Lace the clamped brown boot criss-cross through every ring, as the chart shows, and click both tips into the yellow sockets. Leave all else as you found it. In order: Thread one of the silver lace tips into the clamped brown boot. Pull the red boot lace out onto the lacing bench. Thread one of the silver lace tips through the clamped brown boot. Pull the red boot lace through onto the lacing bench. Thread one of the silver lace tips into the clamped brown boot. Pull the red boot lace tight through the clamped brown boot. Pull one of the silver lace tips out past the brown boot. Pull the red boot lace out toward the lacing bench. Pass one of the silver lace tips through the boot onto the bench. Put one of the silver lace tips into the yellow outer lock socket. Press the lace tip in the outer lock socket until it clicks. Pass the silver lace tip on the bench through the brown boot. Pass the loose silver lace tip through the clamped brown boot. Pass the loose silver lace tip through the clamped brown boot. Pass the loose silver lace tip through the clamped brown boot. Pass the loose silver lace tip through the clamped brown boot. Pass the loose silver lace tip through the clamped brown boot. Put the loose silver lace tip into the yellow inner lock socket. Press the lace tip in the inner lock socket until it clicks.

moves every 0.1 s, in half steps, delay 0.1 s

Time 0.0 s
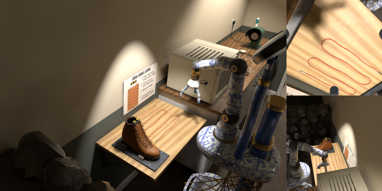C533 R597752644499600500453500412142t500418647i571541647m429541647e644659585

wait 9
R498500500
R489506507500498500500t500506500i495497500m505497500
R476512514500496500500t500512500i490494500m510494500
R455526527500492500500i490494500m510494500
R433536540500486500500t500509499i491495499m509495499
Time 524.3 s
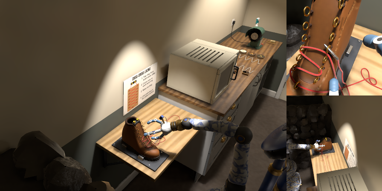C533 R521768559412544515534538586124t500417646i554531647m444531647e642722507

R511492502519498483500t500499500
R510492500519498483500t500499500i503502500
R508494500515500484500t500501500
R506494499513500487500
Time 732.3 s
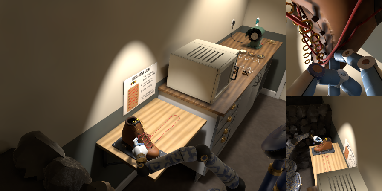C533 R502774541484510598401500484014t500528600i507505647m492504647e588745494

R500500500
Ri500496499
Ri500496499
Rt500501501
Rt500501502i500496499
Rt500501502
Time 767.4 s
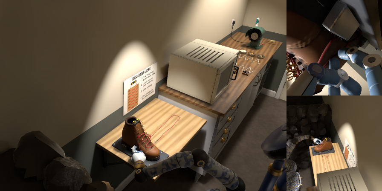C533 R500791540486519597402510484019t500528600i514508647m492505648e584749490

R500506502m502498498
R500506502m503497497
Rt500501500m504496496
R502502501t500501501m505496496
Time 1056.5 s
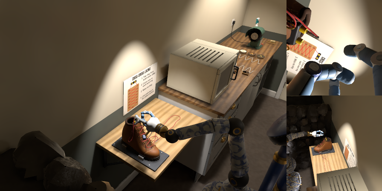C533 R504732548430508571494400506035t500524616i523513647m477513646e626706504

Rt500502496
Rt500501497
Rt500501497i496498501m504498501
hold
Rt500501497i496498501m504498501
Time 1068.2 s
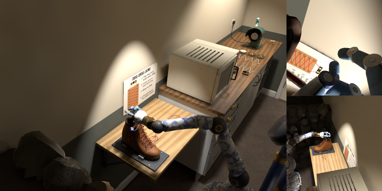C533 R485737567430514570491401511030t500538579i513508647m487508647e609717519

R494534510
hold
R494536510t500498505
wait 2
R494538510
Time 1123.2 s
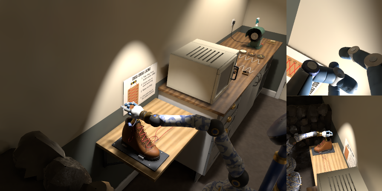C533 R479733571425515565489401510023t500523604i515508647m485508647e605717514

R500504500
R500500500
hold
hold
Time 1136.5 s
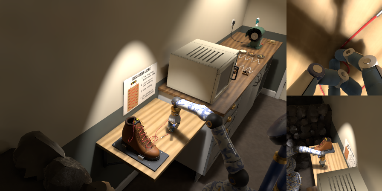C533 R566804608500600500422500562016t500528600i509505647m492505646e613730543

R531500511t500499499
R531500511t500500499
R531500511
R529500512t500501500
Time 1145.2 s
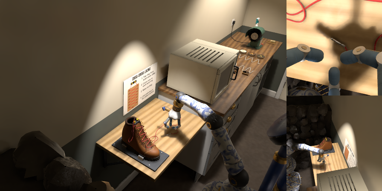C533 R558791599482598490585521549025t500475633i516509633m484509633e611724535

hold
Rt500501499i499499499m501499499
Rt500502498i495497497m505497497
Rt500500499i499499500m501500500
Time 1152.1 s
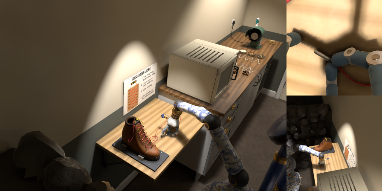C533 R558808600481598489584521550038t500436649i508500631m491499631e609728538

Rt500486496
Rt500486495
Rt500487494i492500495
Rt500487493
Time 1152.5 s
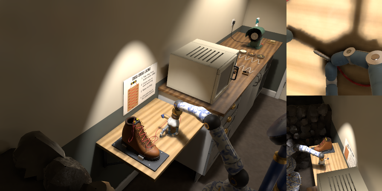C533 R558808600482598489584521550047t500423645i508500632m491500632e609728538

Rt500486493i494500496m506500496
Rt500487493
hold
hold
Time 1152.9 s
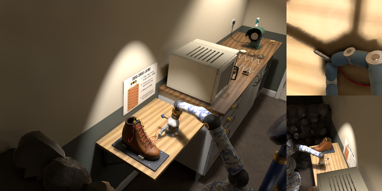C533 R558808600482598489584521550057t500407637i508500631m491500631e609728538

hold
R500494500
R500488500
R500482500
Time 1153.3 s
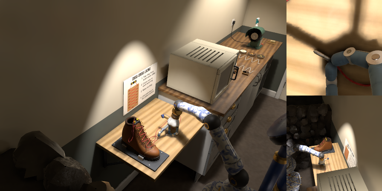C533 R558808600482598489584521550061t500402634i508500631m491500631e609728538

R500476498
R500466500
R500458500
R502462500
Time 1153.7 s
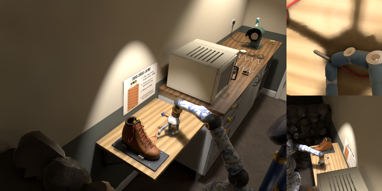C533 R558803600482598490584521550061t500402634i508500631m491500631e610727537

R500472500
R500486500
hold
hold
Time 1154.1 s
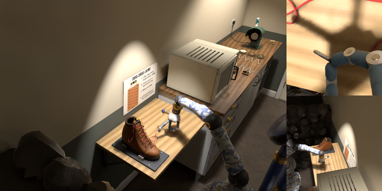C533 R558797600482598490584521550061t500402634i508500631m491500631e610726537

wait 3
R494494493500494502500
R488488482502488508500
R475476465504478518500
R466466450504470526500
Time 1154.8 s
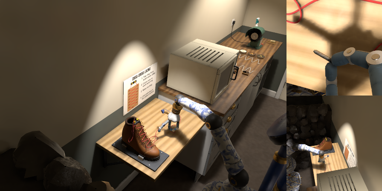C533 R557796598480597489581522554061t500402634i508500631m491500631e611725536

R459460440507464531500
R456458436510462535500
R456460434512464534500
R457466438511468530500
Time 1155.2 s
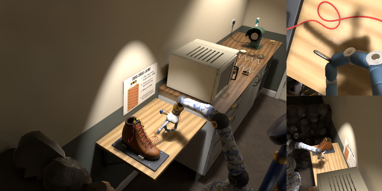C533 R549788586463592488560534572061t500402634i508500631m491500631e617717528

R461476447509476521500
R465486457505486513500
R469496462502494508500
R471500462
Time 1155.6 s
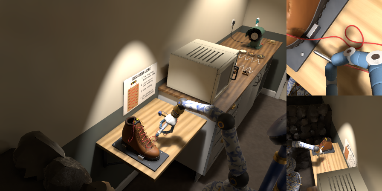C533 R540783575451586487541536584061t500402634i508500631m491500631e621712522

R471502464
R471504464500498500500
R471504464
R471504466
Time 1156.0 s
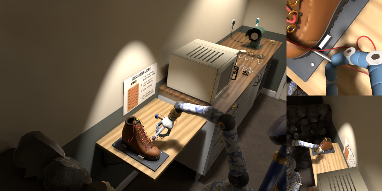C533 R534783567450586486539537584061t500402634i508500631m491500631e620711519

R477504471
R482504477
R491500486
hold
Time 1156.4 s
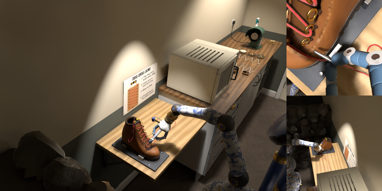C533 R529784561450586486539537585061t500402634i508500631m491500631e619711517

hold
hold
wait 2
R498500499502502500500
R495500497502504500500
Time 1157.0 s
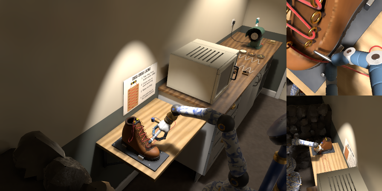C533 R529784560450586486539537584061t500402634i508500631m491500631e619711517

R493498496502504500500
R495498495501504498500
hold
R498500499
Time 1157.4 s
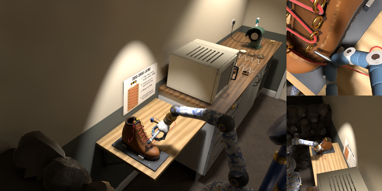C533 R528784559451586489542535584061t500402634i508500631m491500631e619711516

hold
hold
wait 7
R499498496502500500500
R498498492
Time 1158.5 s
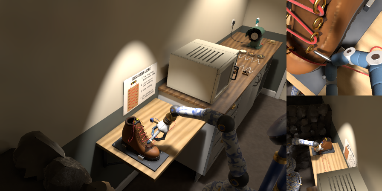C533 R527784559451586489542535584061t500402634i508500631m491500631e619711516

R498498490
R496498493
R496496493
R494496491
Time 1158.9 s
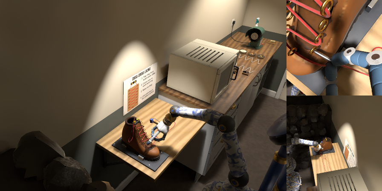C533 R527784558451587489542534584061t500402634i508500631m491500631e619710515

R494498491
R494498491
R496498491
R496498493
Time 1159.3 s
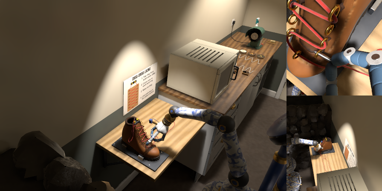C533 R526783556451587489542534584061t500402634i508500631m491500631e619710514

hold
hold
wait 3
R499498496502500500500
R499498494
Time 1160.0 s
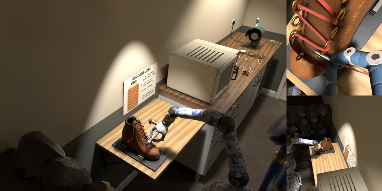C533 R525783555451587489542534584061t500402634i508500631m491500631e618710514

R496498493501500498500
R496500493501500498500
R496500493501500498500
R499498494502502500500
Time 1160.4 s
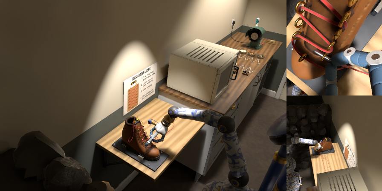C533 R525783554452587490542532585061t500402634i508500631m491500631e618710513

hold
R500500498
hold
hold
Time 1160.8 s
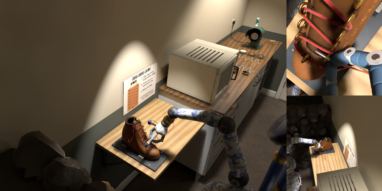C533 R524783553452587492543532584061t500402634i508500631m491500631e618710512

hold
R500500500497498503500i496500498m504500498
R500500498491496506500i499500499m501500499
R500498500489494507500t500499500i501500500m499500500
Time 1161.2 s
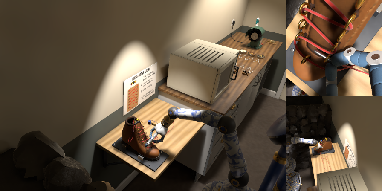C533 R524783553452587491543533584061t500402634i508500631m491500631e618710512

R500498500489494507500t500498500i501501500m499501500
R502496501490494509500i502501500m498501500
R504494501490494509500i503502500m497502500
R506490501491496506500t500506505i509507501m491507501
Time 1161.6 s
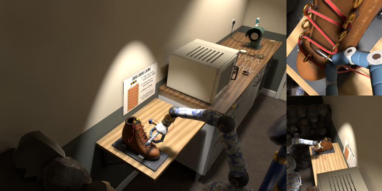C533 R524783553448583482537541583063t500401634i509500631m490500631e619711515

R506488501493498504500t500511509i517513501m483514501
R509482502t500513510i525518513m475518514
R513478501500498502500t500511507i529520514m471520514
R513480503506492509500t500508504i529519511m471519511
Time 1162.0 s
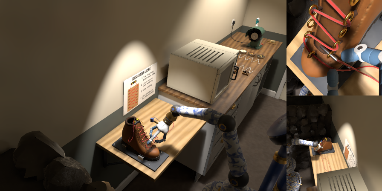C533 R526780553446581477534546582080t500409642i524511635m476512635e620711516

R513484501508486515500i530519505m470519504
R509492502511482520500i526516501m475515501
R508494500513480522500t500501501
R508496498513480522500
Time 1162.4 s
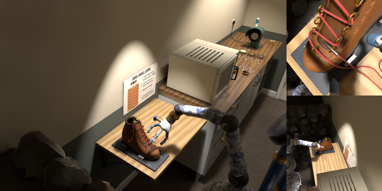C533 R528777553440577477523544587131t500417646i559534647m440534647e624709515

R508496500513480522500
R506496501514480524500
R508496500516480525500
R508496500516480525500
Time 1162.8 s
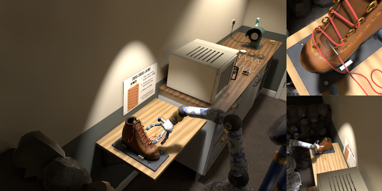C533 R529776553432569475503537593142t500417647i567539647m433539647e627708515

R508496500518480525500
R508498500518482525500
R506496499516484523500
R506496499515486521500
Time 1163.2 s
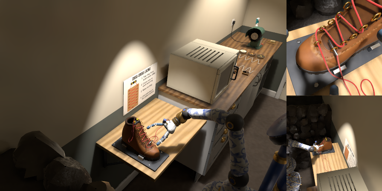C533 R531775553424559473485524596142t500418647i568539647m433539647e630707515

R506498501515486521500
R506498501515488519500
R504498501512492516500
R502498500506496509500
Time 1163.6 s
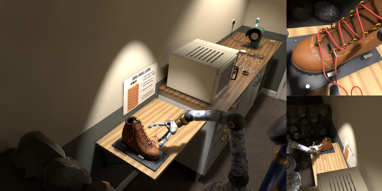C533 R532774553418550472473510596142t500418647i568539647m433539647e631707516

hold
hold
hold
Rt500498499i494496502m506497502
Rt500514505i490494503m510494503
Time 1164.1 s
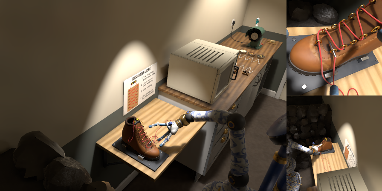C533 R532774553417548472471506596142t500417647i567539647m433539647e632707516

Ri490494503m510494503
Rt500514505i490494503m510494503
Rt500515504i490494502m510494502
Rt500515503i490494502m510494502
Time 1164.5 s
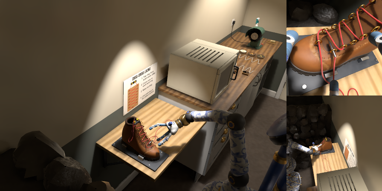C533 R532774553417548472471506596117t500431652i556532650m444532650e632707516

Rt500515502i490494501m510494501
Rt500515502i490494501m510494501
Rt500515501i490494500m510494500
Rt500515500i490494500m510495500
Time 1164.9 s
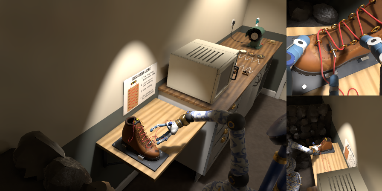C533 R532774553417548472471506596086t500450655i545526652m455525652e632707516

Rt500516499i490494499m509495499
Rt500515498i490494499m507496499
Rt500513498i500500499m500500499
Rt500509497i490495498m504498498
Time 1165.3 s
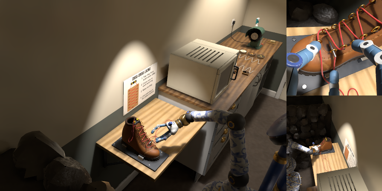C533 R532774553417548472471506596057t500469654i533519651m465520651e632707516

Rt500507497i490495498m504498498
Rt500505497i491495498m506497498
Rt500506497i492496499m505497498
Rt500506497i493496499m505497498
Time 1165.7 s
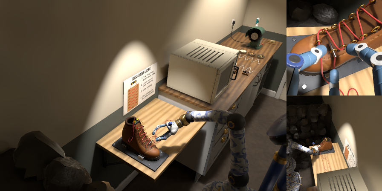C533 R532774553417548472471507596042t500478650i525515649m469518649e632707516

Rt500506497i494496499
Ri493496499
Ri493496498
hold
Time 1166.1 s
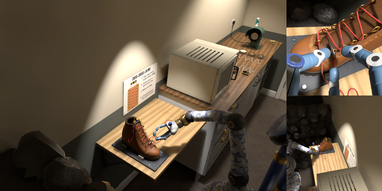C533 R532774553417548472471506596029t500485647i518510648m473515647e632707516

Ri497498499
hold
hold
R498500499507498494500
R495500495513498487500
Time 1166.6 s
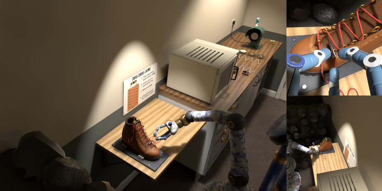C533 R532774553417548472471506596025t500485647i514508647m473515647e632707516

R490498492525500476500
R485498489535500467500
R480500486544498459500
R476500485547498456500
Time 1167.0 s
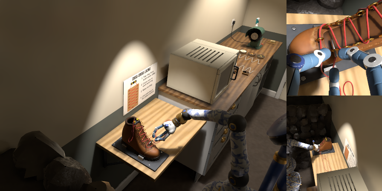C533 R530774551428568482470493595025t500485647i514508647m473515647e631706511

R476498485547498454500
R478500487545498455500
R482504492537498463500
R485510497529500473500
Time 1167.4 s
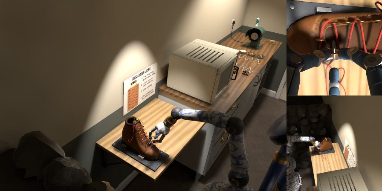C533 R526775549453588506462473589025t500485647i514508647m473515647e626706506

R490512500519504483500
R492514502512504489500
R496510501
hold
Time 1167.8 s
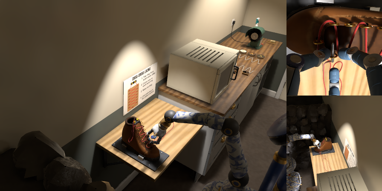C533 R524778549463591518460467586025t500485647i514508647m473515647e620708505

R500500500502502500500
hold
R500500500500500500500
hold
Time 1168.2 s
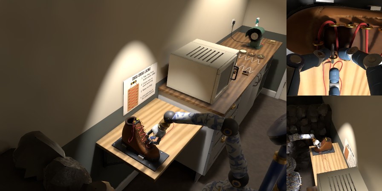C533 R524778549464591519461467586025t500485647i514508647m473515647e620708505

hold
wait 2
R501500498
R503502495502502500500
R503502493502504500500
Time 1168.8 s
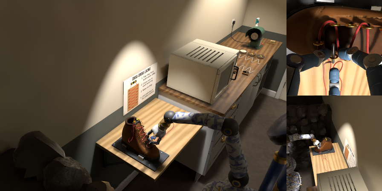C533 R524778549464591519461467586025t500485647i514508647m473515647e620708505

R503502495
R501502498502502500500
R500504498
R498504499
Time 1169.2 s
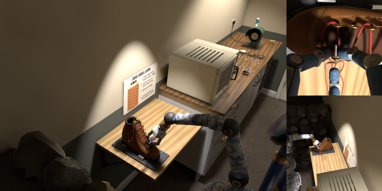C533 R524779548464591521462466586025t500485647i514508647m473515647e620707504

R496504501
R497504503
R497506503
R497504503
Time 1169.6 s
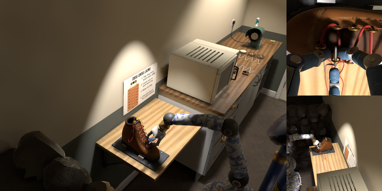C533 R524780548465591521462466586025t500485647i514508647m473515647e620708504

R497504503
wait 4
R498500500
hold
hold
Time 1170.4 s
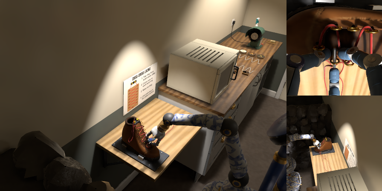C533 R523781549465591521462466586025t500485647i514508646m473515647e619708505

Rt500499499
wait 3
Rt500500501
hold
hold
Rt500506501i496498501
Ri496498500
Rt500506501i496497500
R500500502t500507499i497498499
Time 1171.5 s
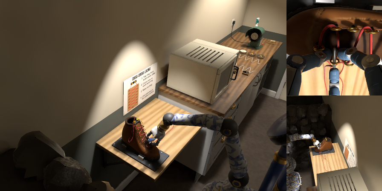C533 R523780549465591521462466586021t500488647i511507647m473515647e619708505

Rt500508498i497498499
Rt500507497i496497499
Rt500505495i495495498
Rt500499498i495493498
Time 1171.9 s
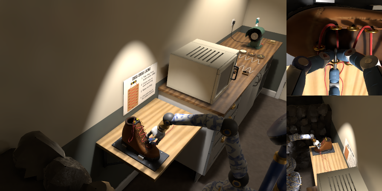C533 R523780549465591521462466586018t500492648i510507647m473515647e619708505

Rt500497498i495492497
Rt500496499i495491496
hold
Ri497495497
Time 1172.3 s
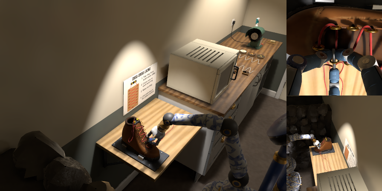C533 R523780549465591521462466586019t500488646i509504647m473515647e619708505

hold
Rt500505501i499504500m494503500
Ri498507500
Rt500506501i498507500m494503500
